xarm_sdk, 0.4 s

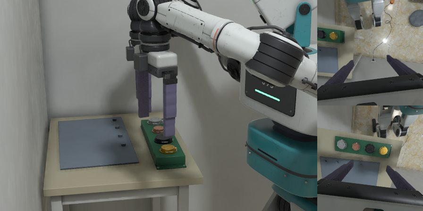R 342 -321 961, 0 1 -100, 27 96 0, 128. L 440 -16 1013, 0 0 -100, 0 100 0, 128. Base. Camera 902 1015 1414, -39 -87 -31, -91 42 -1
right.set_servo_cartesian([341.8, -320.7, 961.5, 179.7, -0.2, 164.5])
right.set_gripper_position(847)
left.set_servo_cartesian([440.3, -15.8, 1013.2, -180.0, 0.0, -179.9])
left.set_gripper_position(850)
base.move(0.0, 0.0, 0.0)

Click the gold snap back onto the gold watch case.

finish()
